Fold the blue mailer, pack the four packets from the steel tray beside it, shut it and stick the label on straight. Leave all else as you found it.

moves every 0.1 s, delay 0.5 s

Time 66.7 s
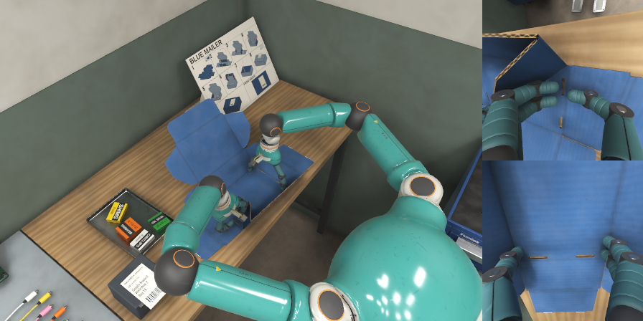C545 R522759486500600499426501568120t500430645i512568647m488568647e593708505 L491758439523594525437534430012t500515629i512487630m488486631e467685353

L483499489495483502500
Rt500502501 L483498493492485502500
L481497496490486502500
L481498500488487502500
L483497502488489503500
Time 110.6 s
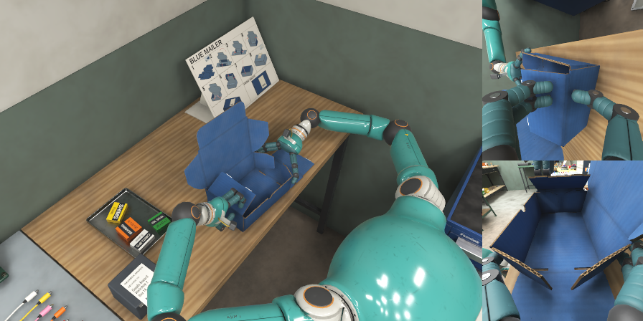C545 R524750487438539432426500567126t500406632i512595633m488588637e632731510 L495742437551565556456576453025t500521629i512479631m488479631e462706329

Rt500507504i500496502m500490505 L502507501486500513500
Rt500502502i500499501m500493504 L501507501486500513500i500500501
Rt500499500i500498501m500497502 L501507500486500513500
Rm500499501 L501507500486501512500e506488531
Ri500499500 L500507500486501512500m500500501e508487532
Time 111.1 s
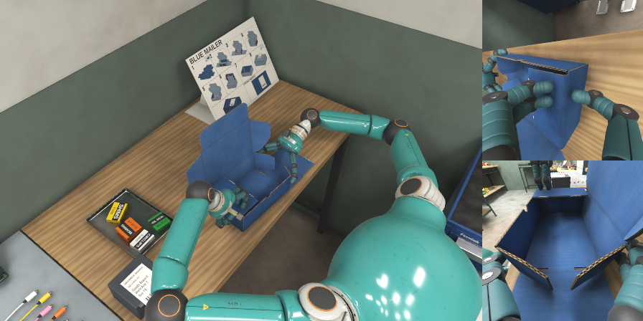C545 R524750487438539432426500567126t500410635i512591636m488584639e632731510 L495744438536584540442554438025t500521629i512479630m488479630e462701340

Rt500499500i500501499m500500501 L500507500486500513500
Rm500501500 L500507501486500513500m500500501
L500510500488500511500t500501500
Rt500501501m500501499 L500516500490500509500i500501500m500500501
Rt500499499i500502499m500506495 L500520499493500507500m500500501
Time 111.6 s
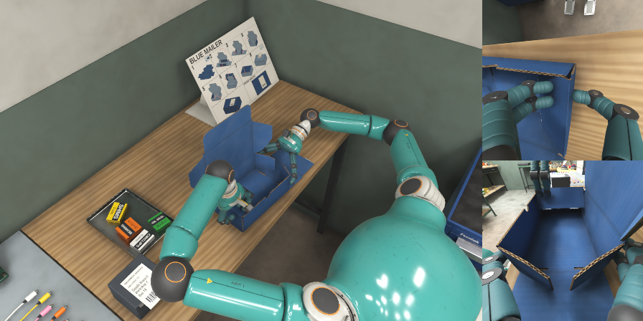C545 R524750487438539432426500567126t500410635i512588637m488584640e632731510 L495747437513598514433519428025t500521629i512479631m488480630e464694358

L500522499496500504500m500500501
Rt500501501i500500501m500500501 L500519499t500499500
Rt500499499i500501499m500503498 L500512499499500500500
Ri500501499 L500506499m500501500
Lt500498500
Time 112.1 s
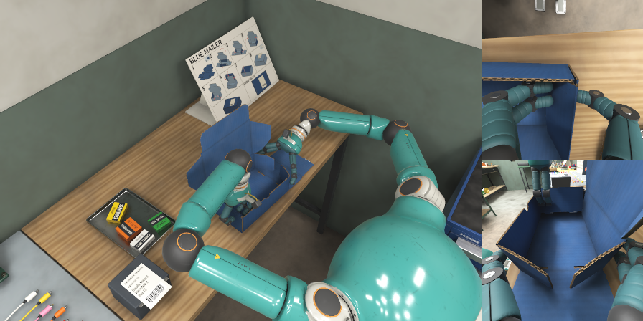C545 R524750486438539432426500567126t500409635i512589636m488585640e632731510 L495753437495600495432493427026t500522629i512479631m488479631e468692371

Li500502500
L499503499500501499500t500494498i500505499m500506498
L498504498502500497500t500487494i500510496m500511495
L497505497504500496500t500482489i500516492m500516491
L497505496505500495500t500483491m500516491
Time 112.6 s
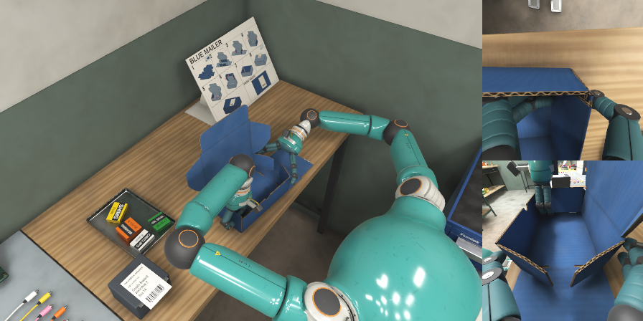C545 R524750486438539432426500567126t500408634i512591635m488591636e632731510 L495758437493600493433490427027t500523630i512479631m488479631e468695374

L498504497504500496500t500486494i500514493m500515493
L499502499502500497500t500490498i500513494
Li500513494m500514494
Lt500490498i500514493m500514493
Lt500489496i500514492m500514492
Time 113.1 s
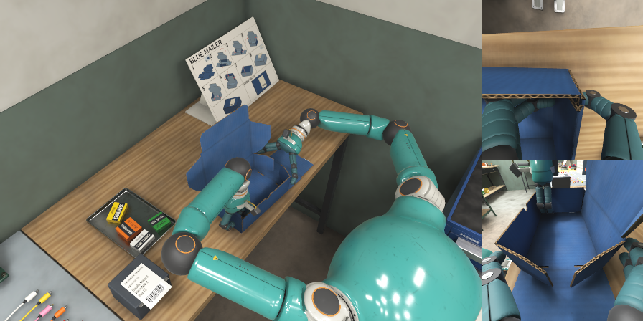C545 R524750486438539432426500567126t500407634i512592635m488591635e632731510 L494760436498600498432497426012t500514624i512484629m488484629e466697369

hold
Lt500488495i500514492m500514492
hold
hold
hold
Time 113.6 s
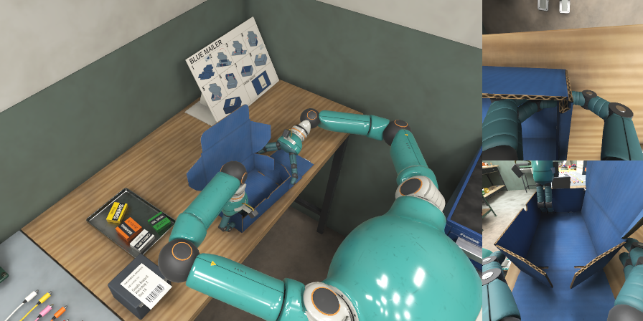C545 R524750486438539432426500567126t500407634i512592635m488591635e632731510 L494760436500600500432500426008t500512625i512487629m488487630e465697367

R500500501t500497497i500504498m500504498
R501500501t500491492i500511494m500511494 Lt500488496i500514491m500514492
R502500502m500510494
R503499504
R511495511t500497498
